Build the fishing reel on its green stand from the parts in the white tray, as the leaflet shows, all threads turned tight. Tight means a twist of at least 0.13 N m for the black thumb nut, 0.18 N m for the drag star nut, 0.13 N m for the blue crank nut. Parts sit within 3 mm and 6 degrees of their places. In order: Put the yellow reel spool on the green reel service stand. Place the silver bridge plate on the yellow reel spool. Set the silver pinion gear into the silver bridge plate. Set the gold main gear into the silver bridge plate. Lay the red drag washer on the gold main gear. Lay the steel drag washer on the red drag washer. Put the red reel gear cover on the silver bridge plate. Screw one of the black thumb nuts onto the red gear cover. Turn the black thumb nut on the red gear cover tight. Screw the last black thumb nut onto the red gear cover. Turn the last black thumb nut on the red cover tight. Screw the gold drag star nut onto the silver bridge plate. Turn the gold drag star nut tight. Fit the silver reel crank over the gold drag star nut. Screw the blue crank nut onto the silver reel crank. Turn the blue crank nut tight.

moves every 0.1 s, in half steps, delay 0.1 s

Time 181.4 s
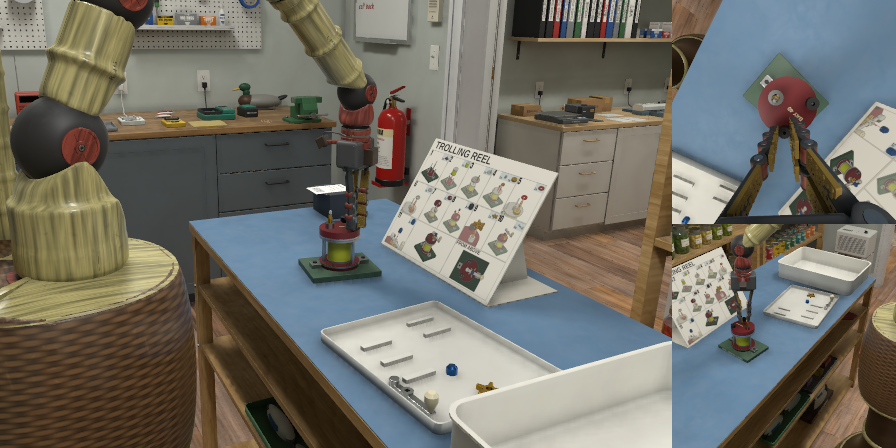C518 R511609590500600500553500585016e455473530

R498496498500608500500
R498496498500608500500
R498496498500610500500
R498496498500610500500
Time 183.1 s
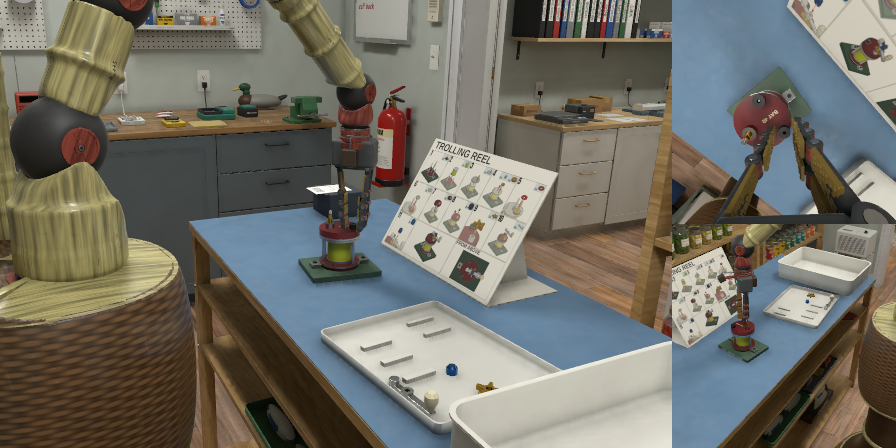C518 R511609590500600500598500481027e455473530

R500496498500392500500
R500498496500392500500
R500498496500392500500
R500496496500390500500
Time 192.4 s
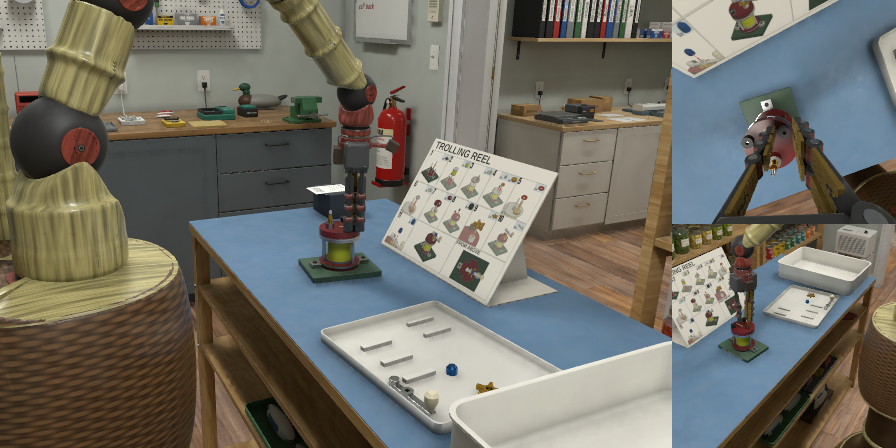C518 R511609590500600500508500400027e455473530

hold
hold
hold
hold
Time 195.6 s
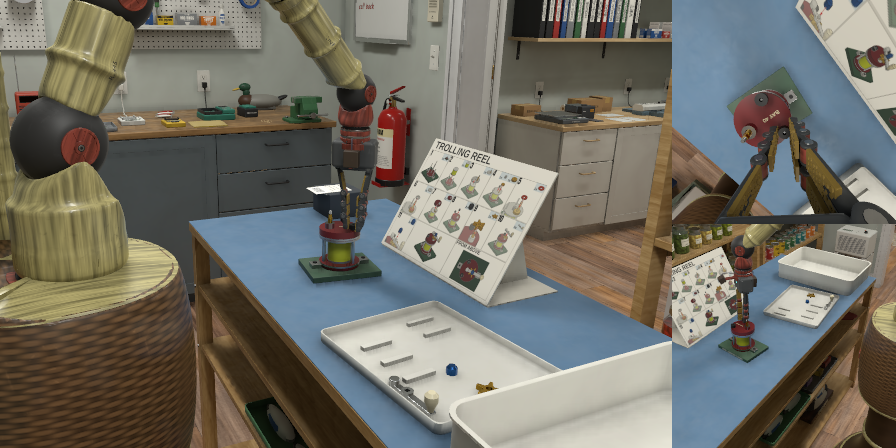C518 R511609590500600500595500469016e455473530

R498500496500528500500
R498500496500508500500
hold
R500496498
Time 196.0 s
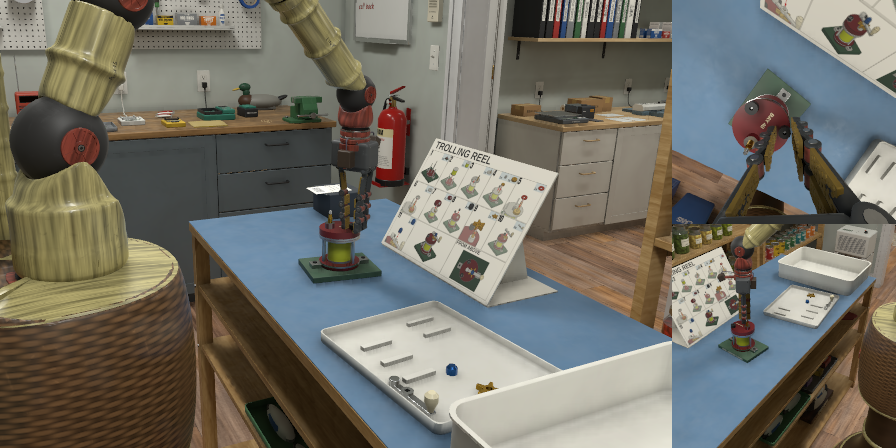C518 R511610590500600500586500448027e455473530

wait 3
R500498498
R500500498
hold
hold
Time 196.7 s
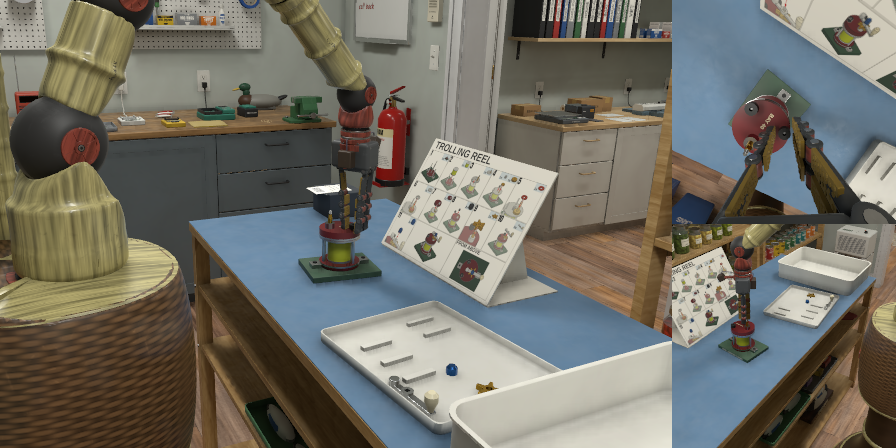C518 R511610590500600500586500449026e455474531

hold
R498500496
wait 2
R498498496500450500500
R498496496500402500500
R498496496500384500500
R500494496502384500500
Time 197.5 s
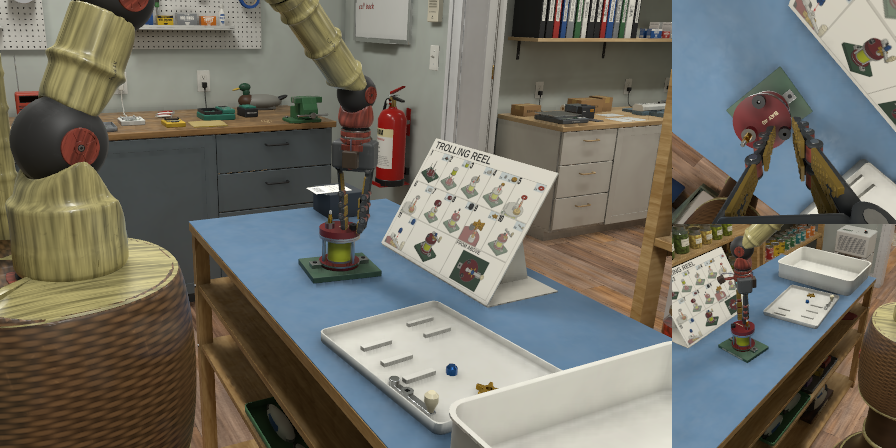C518 R511610590500600499598500482026e455474531

R500494496502384500500
R500496496500384500500
R500496496500382500500
R500496498500382500500
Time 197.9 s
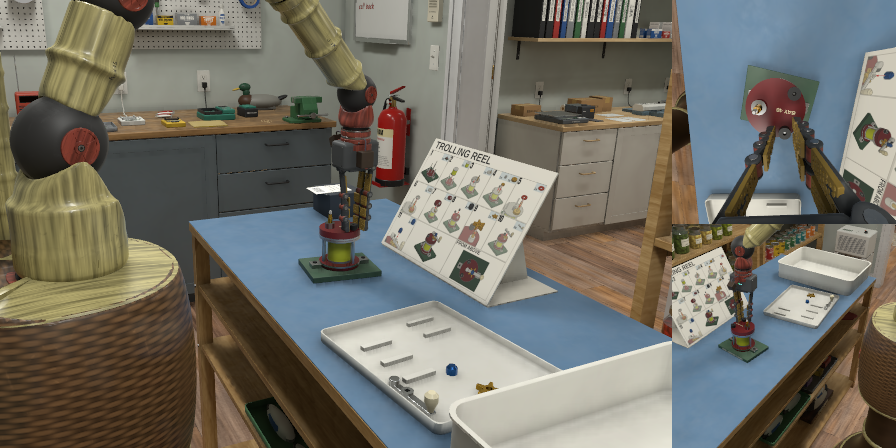C518 R511610590499600500577501564026e455473530

R500496498500384500500
R500496498500384500500
R500496496502384500500
R500496496502384500500
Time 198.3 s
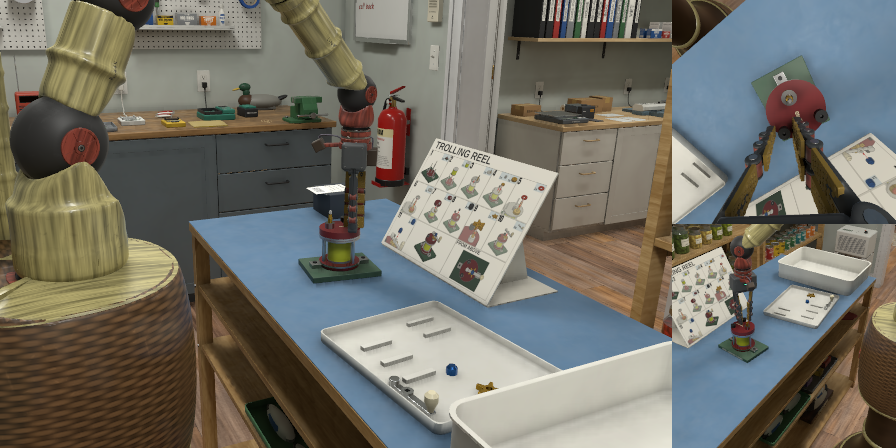C518 R511610590499600499500501600026e456474531

R500496496500384500500
R500496498500382498500
R498498498500382498500
R498498498500384500500
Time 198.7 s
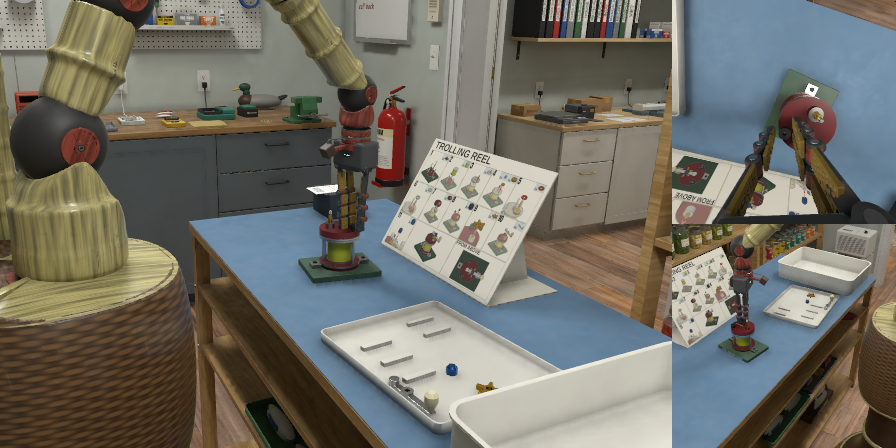C518 R511610590500600500423500564026e455473530

R500496498500384500500
R500496498500384500500
R498496498500384500500
R498496498500384500500
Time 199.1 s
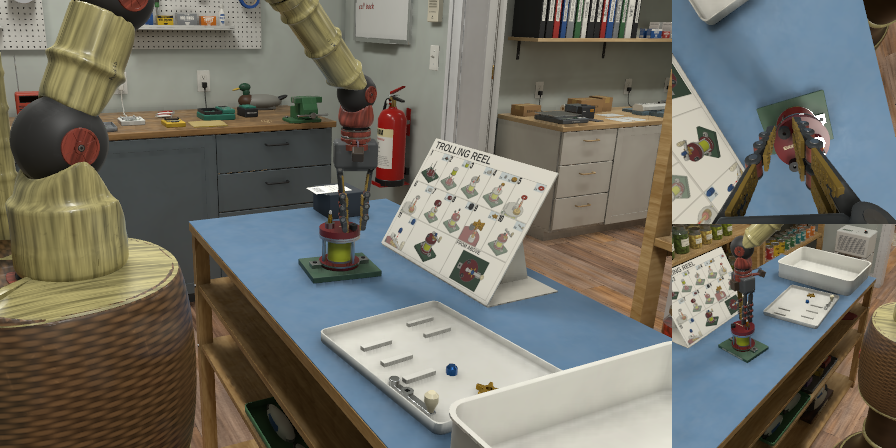C518 R511610590500600500402500482026e455473530

R500496498502382500500
R500496498502382500500
R498496496500384498500
R498496496500384498500
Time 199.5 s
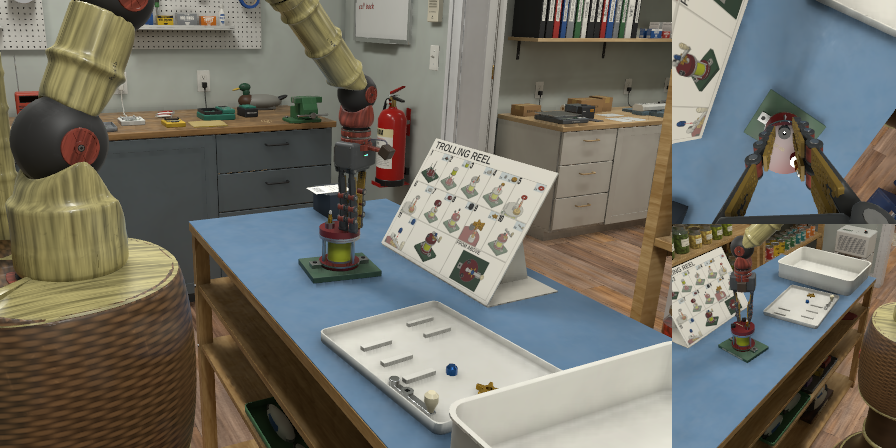C518 R511610590500600500451500413026e456473530

R498498498500384500500
R500498498500390500483
R500498496500428500500
R498498496500470500500
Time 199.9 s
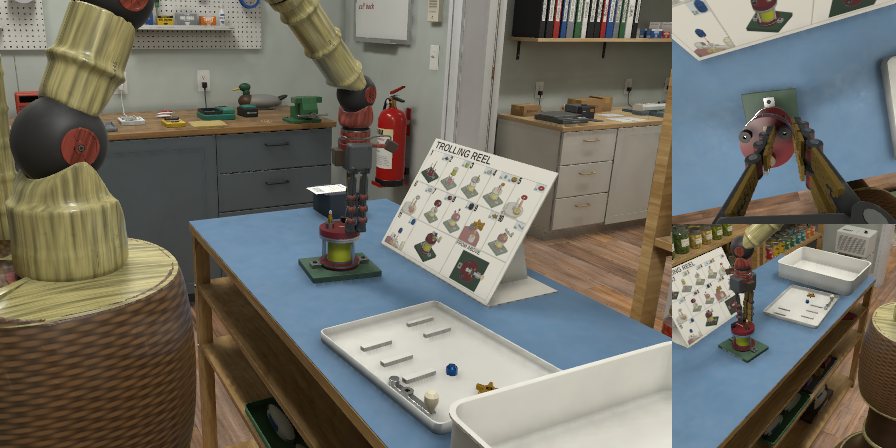C518 R511610590500600500534500406026e455474530

hold
hold
hold
hold
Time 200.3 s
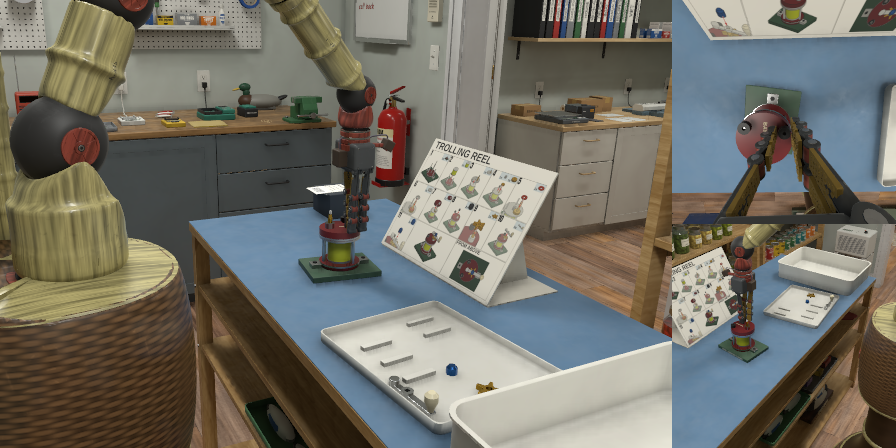C518 R511610590500600500546500411019e455474530

hold
hold
R500496498502546500493
R500496498502594500500
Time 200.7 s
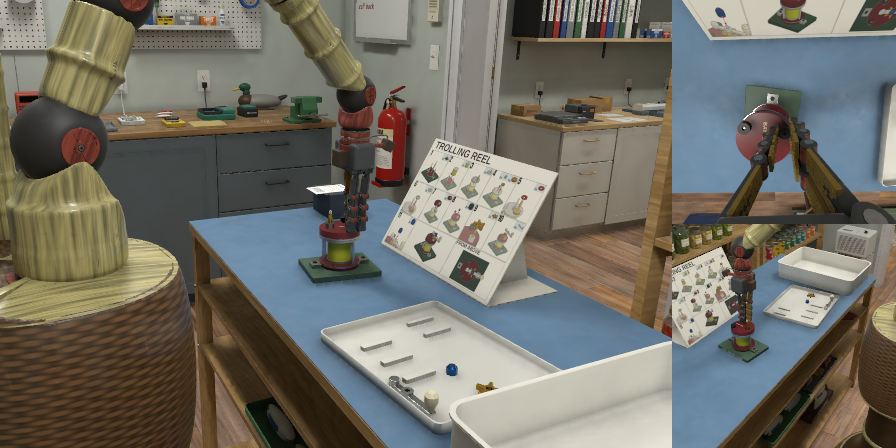C518 R511610590500600500546500411016e455474531

R500496496500612500500
R500496496500612500500
R500496496500612500500
R500496496500612500500
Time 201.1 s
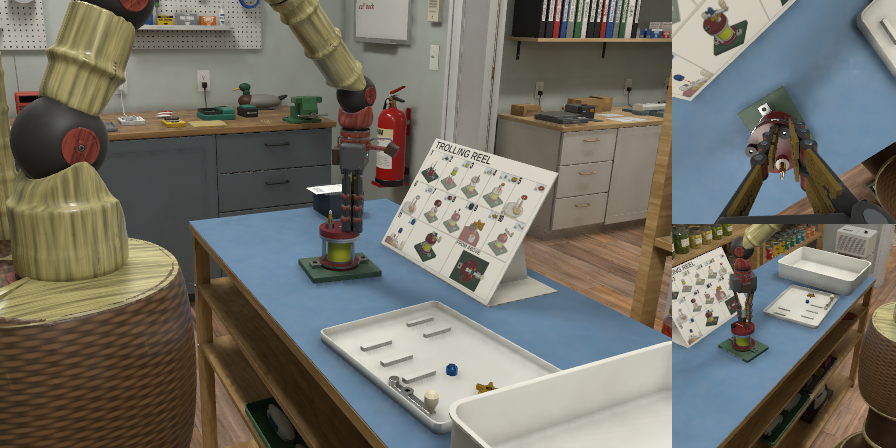C518 R511610590500600500472500404016e455474530

R500496496500612500500
R500496496500612500500
R498496494500614500500
R498496494500614500500
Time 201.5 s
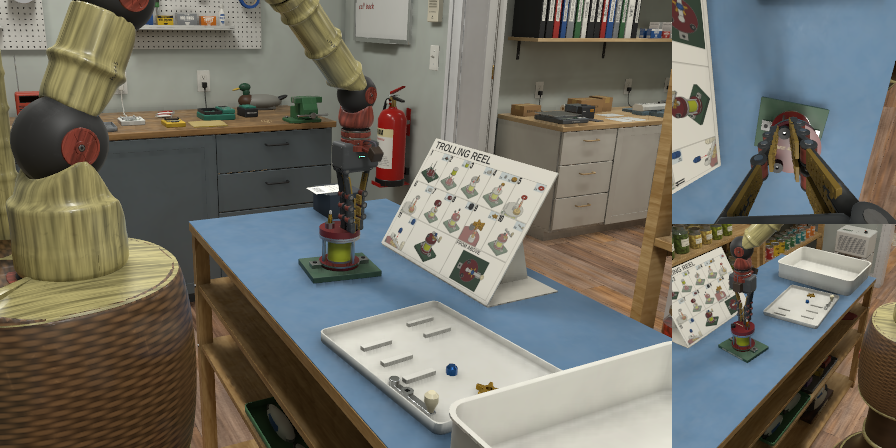C518 R511610590500600499410500457016e456474531

R498496494500612500500
R498496494500612500500
R498496496500614500500
R498496496500614500500
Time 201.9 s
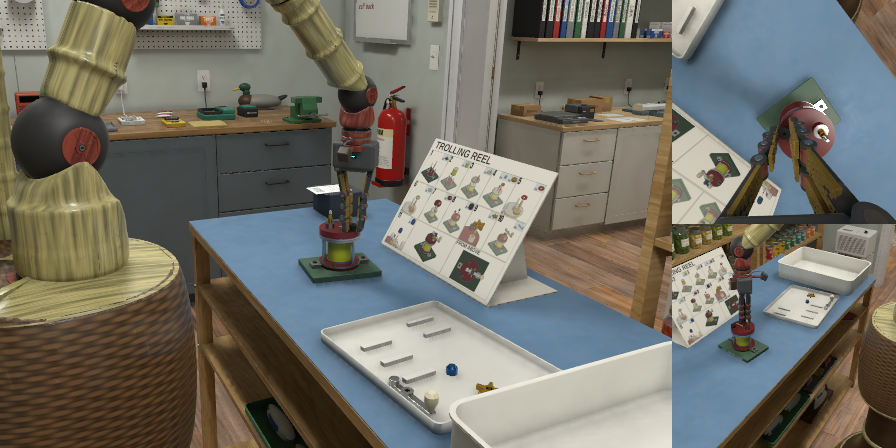C518 R512610590499600499408500539016e456474530

R496496496500614500500
R496496496500612500500
R496496498500612500500
R498496498500614500500
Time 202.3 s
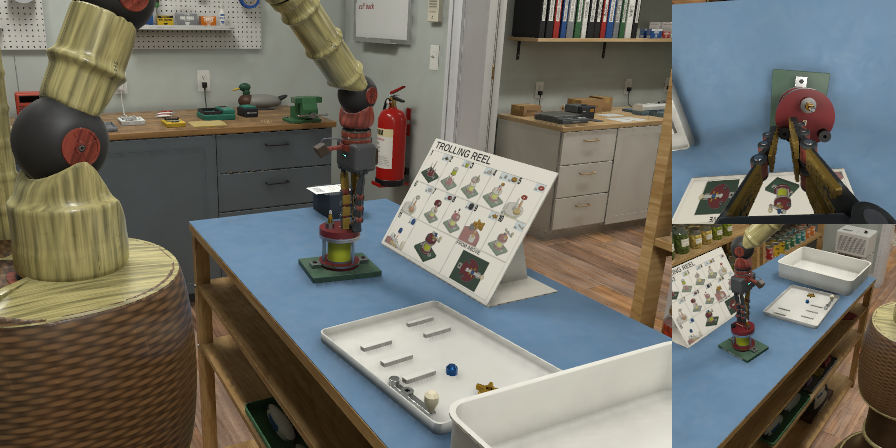C518 R511610590500600500468500595016e456474530

R498496498500614500500
R498496498500614500500
R498496498500614500500
R498496498500614500500
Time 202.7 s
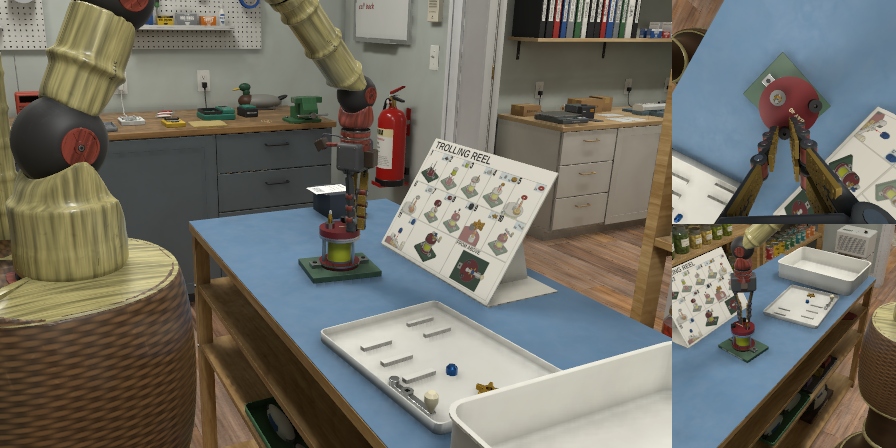C518 R511610590500600499549501587016e456474531

R498496498500614500500
R500496498500612500500
R500496498500588500500
R498496496502562500500
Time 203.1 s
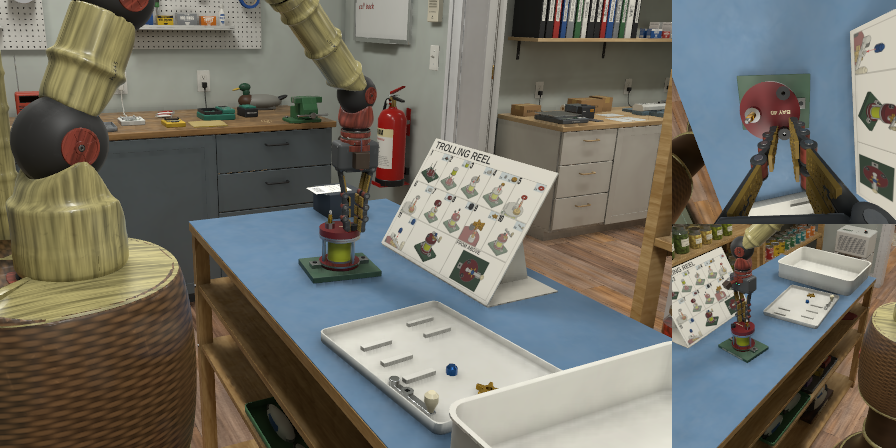C518 R511610590499600500597501523016e456474531

R498496496500538500500
R498496496500522500500
R498496498500514500500
hold
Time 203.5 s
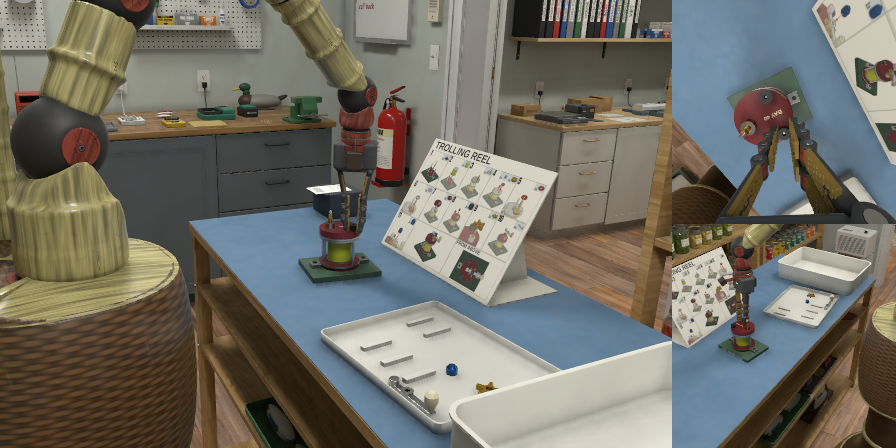C518 R511610590499600500600501491016e456474530

R498496498500506500500
hold
hold
R498496496500502500510
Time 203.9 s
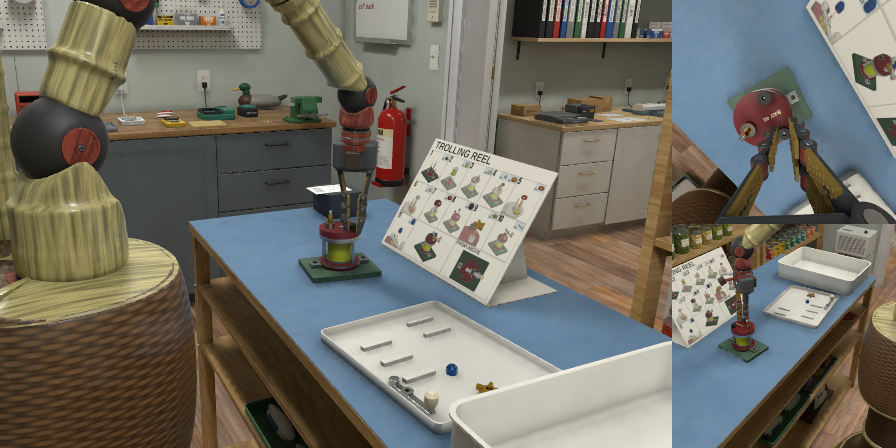C518 R511610590499600500599501487016e456474531

hold
hold
hold
hold
hold
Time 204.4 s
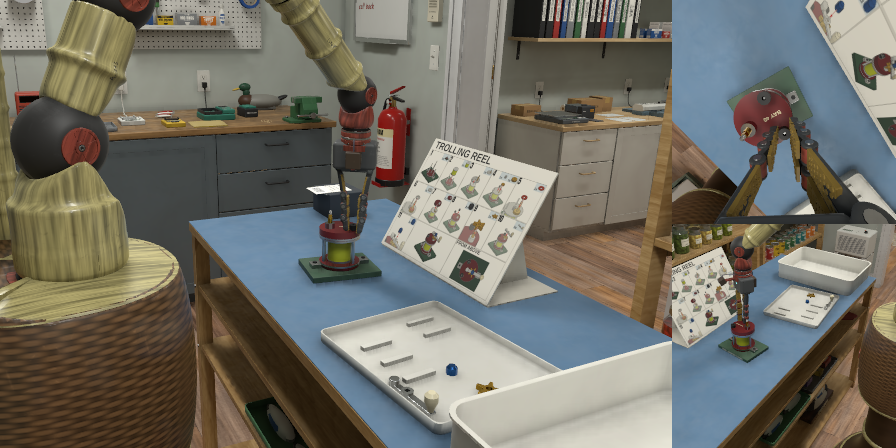C518 R511610590499600500599501486020e456474530

hold
hold
hold
hold
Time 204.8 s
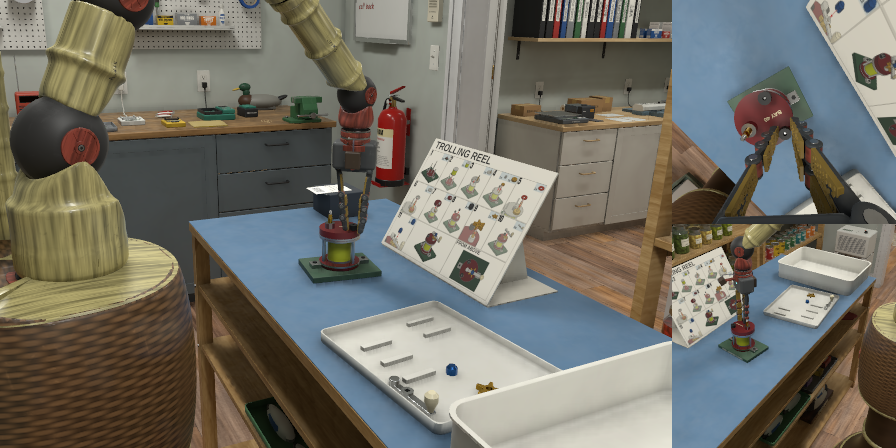C518 R511610590499600500599501486025e456474530

R500480498
R500462498
R500438498
R500428492500494500500
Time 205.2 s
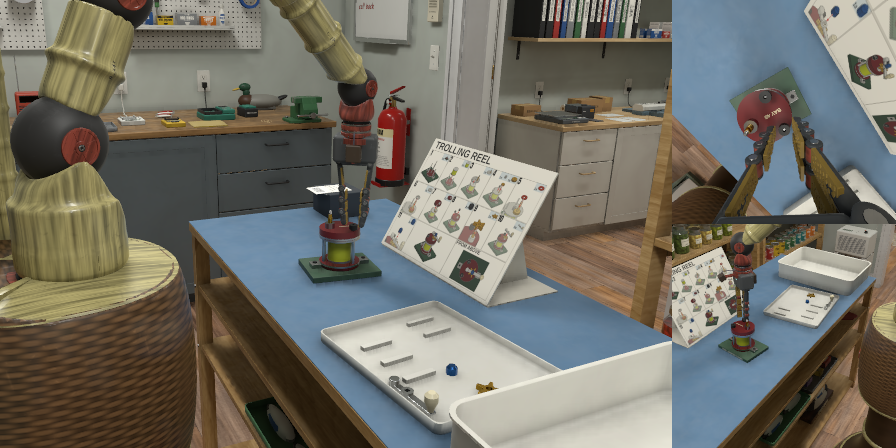C518 R511605590499600500599501486026e455472529

R513436464500472500500
R527458428500448500526
R542478401500430500500
R548490387500422500500
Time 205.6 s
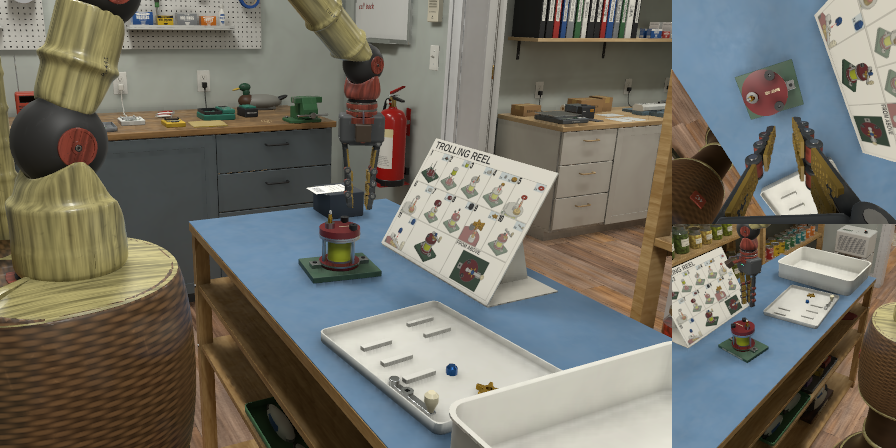C518 R515594580500600500599500513026e452465522

R548500381500418500500
R548504381498418500500
R548508383498418498500
R548510385498418498500
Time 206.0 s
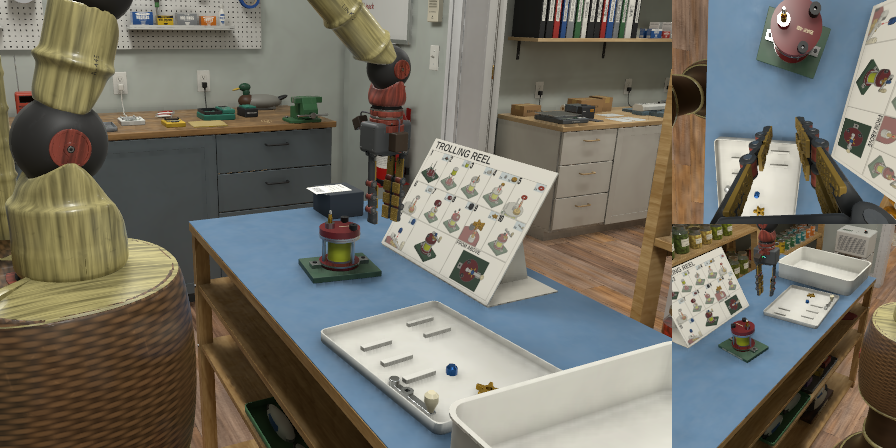C518 R526595555499600500574500567040e455461510

R546514383498418498500
R548516381498418498500
R548518381498418500500
R548520383498418500500
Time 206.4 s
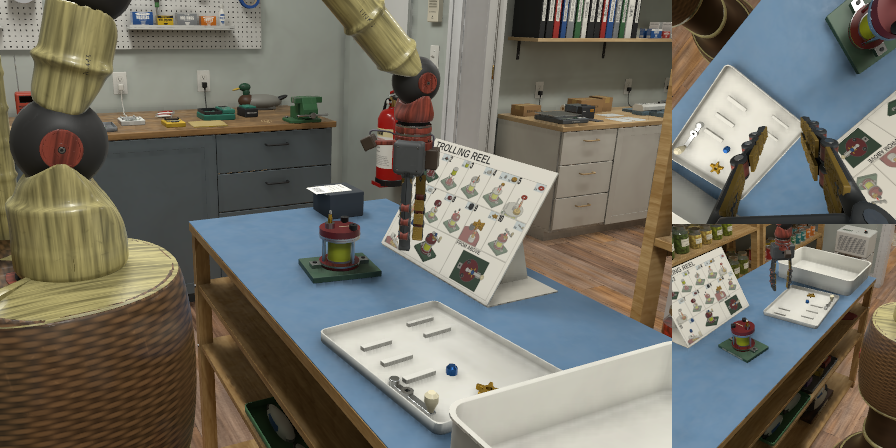C518 R536598530500600501521499598052e460461499

R548524385498418498500
R548526387498418498500
R546528387498418498500
R544532387498418498500
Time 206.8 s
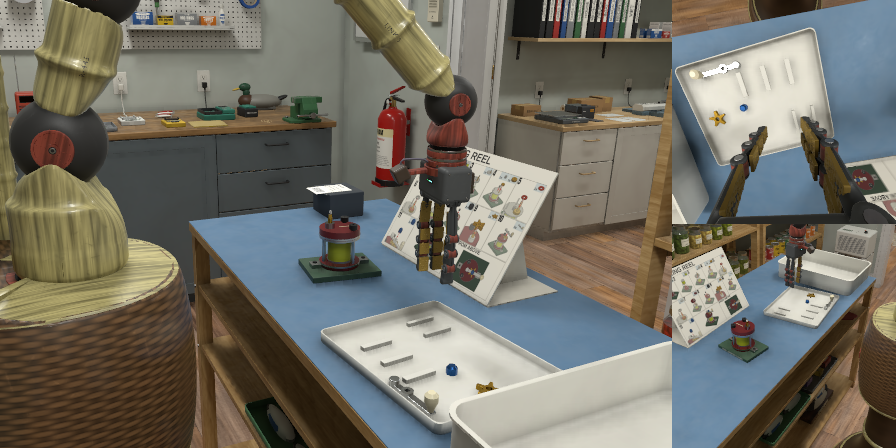C518 R546604505499600501461499592052e468465489

R546536389498418498500
R544544393498418498500
R542552397498418498500
R538560405498422498500
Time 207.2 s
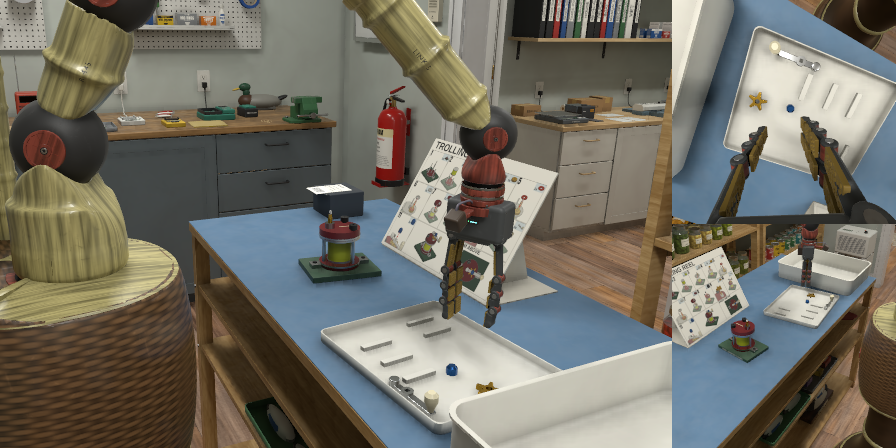C518 R556614481499600501415498552052e478472479

R527558430498436496500
R517550460498452496500
R506530484496472498500
R500516498498486498500
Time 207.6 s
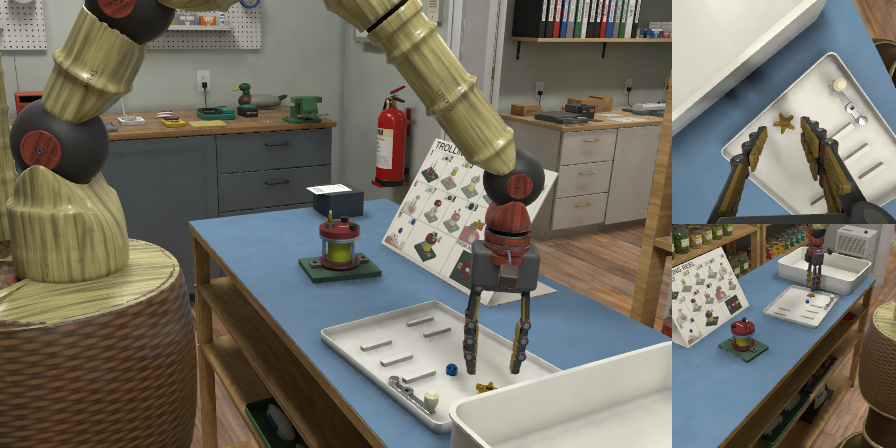C518 R561626467499600501401499512052e486482471

hold
hold
hold
hold
hold
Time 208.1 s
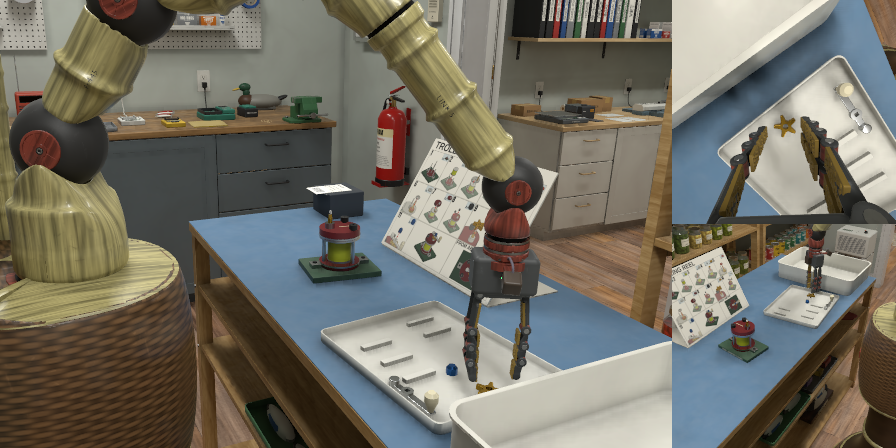C518 R562627467500600500400500508052e487483471

hold
R496496502
R494496504
hold
hold
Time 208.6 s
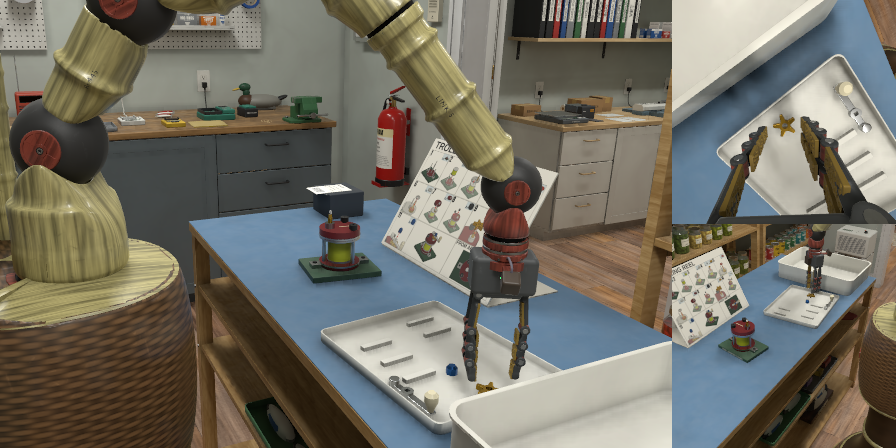C518 R561627468500600500400500508052e487483471

hold
R498512502
R498528502498500500500
R498530502
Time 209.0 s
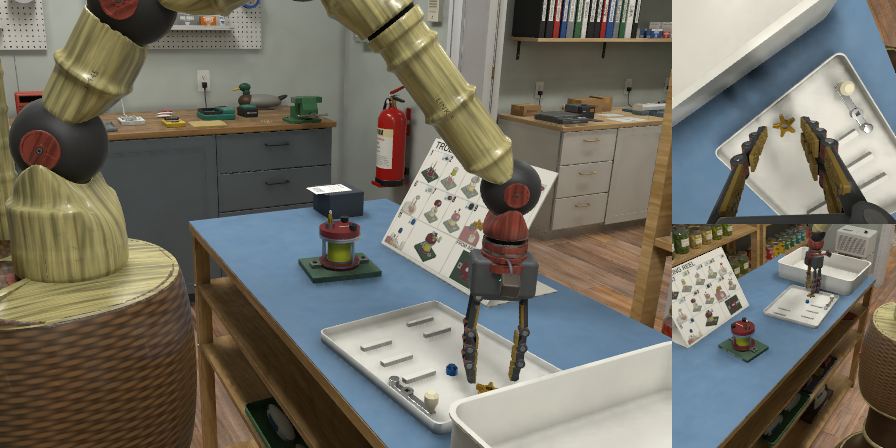C518 R561629468499600500400499508052e487484471

R500520502
R498510502
R496506500
hold
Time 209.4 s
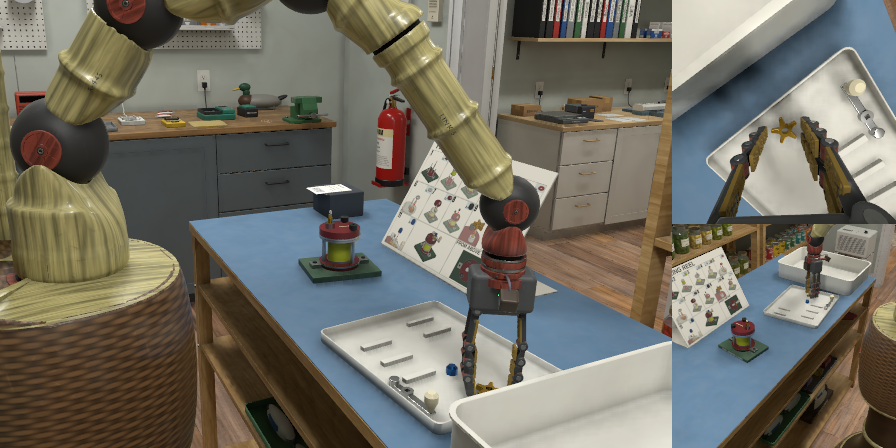C518 R561634469499600499400499508052e490487471

hold
R498496500500500498480
hold
R496496502500500500500
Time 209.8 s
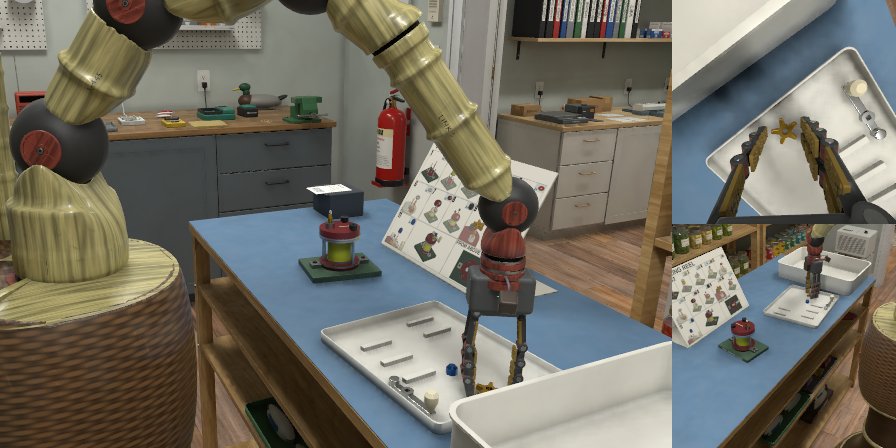C518 R561635468500600499400500508052e490488471

hold
R498496500
hold
hold
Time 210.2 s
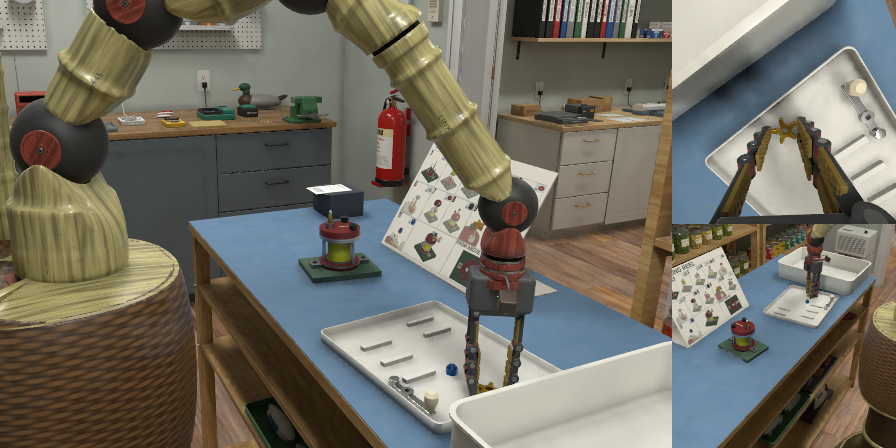C518 R561635468500600499400500508040e490488471

hold
hold
hold
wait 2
R498472500
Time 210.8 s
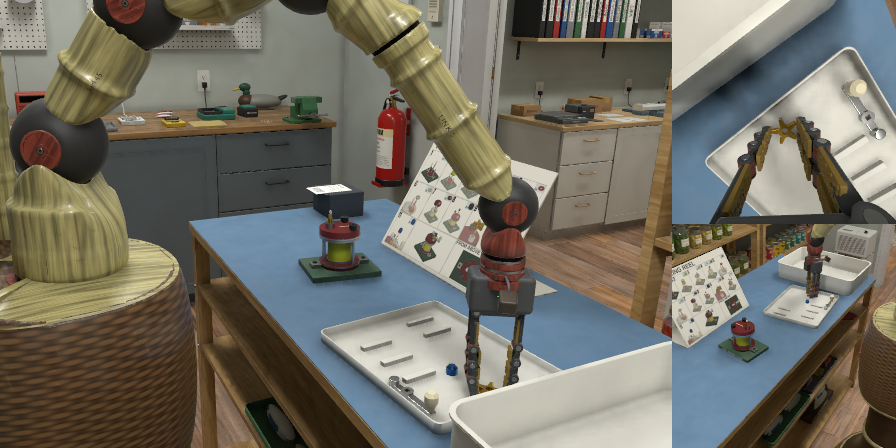C518 R561635468500600499400500508039e490488471

R496444502500498500500
R490420514500482500500
R482410530500466500500
R471408554500456500500
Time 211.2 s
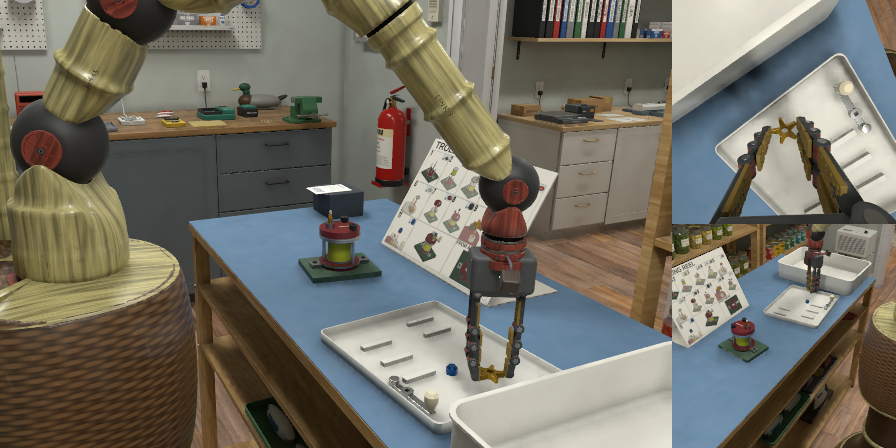C518 R561625469500600499400500503039e486481472

R459416575500450502500
R450428591500446502500
R446438601500446502500
R444450605500448502500
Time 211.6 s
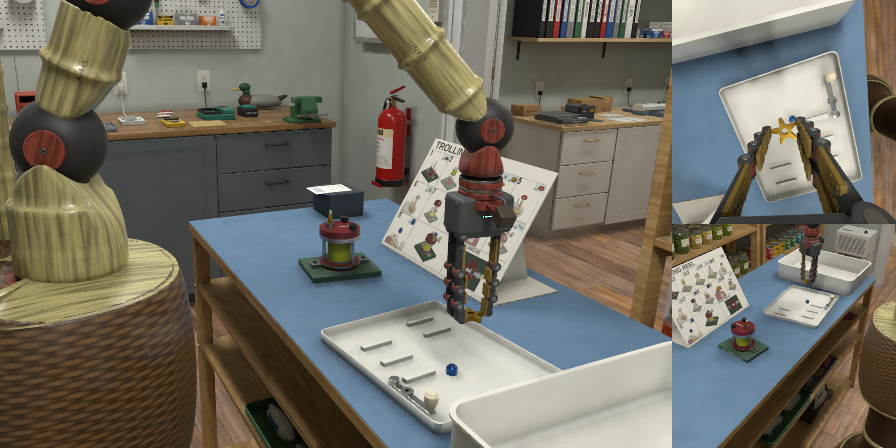C518 R553607484501600499406501467039e474468479

R444458607502448502500
R442464609502448502500
R440468611502446502500
R440472611502446502500
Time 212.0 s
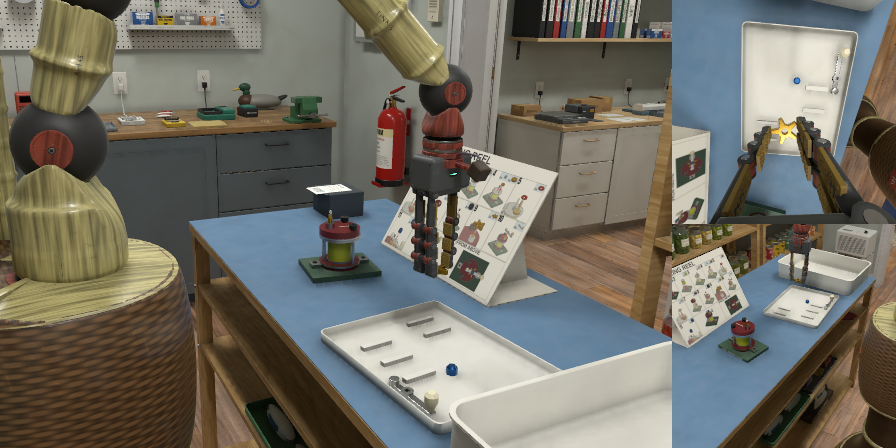C518 R542598507501600499425500434039e463461489

R440476613502448502500
R440480613502448502500
R440482613502446502500
R440484613502446500500
